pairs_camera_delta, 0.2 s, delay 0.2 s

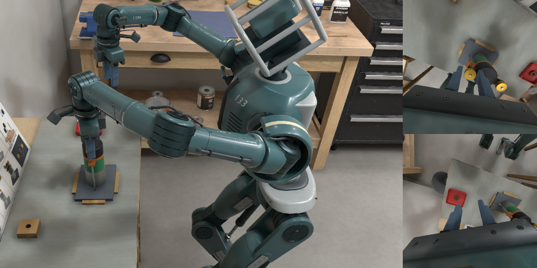R -285 -174 1394, -7 78 62, 59 53 -61, 38. L -305 43 1216, -8 78 62, -30 -61 73, 34. Base. Camera 988, 7 -79 -61

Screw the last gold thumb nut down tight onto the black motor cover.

R: position x=+0 y=+0 z=+0 | L: position x=+0 y=+0 z=+0 rotation rx=+4.5 ry=-44.3 rz=-34.5 | base forward=+0 left=+0 turn_left=+0.0
